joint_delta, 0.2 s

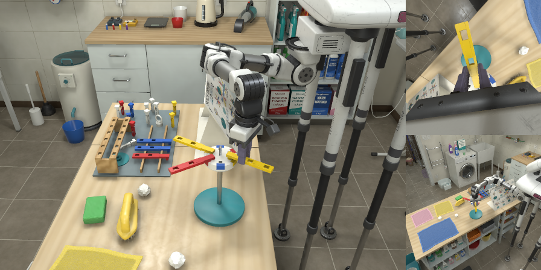R joints -10 105 -80 92 -75 99 -41, 525 444 1106, 1 0 -100, 58 82 0, 21. Torso joints 688. Base. Camera 696 1244 1741, -5 -82 -57, -100 7 -1

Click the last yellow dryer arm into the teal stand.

R502492493507493492502479 B500500500
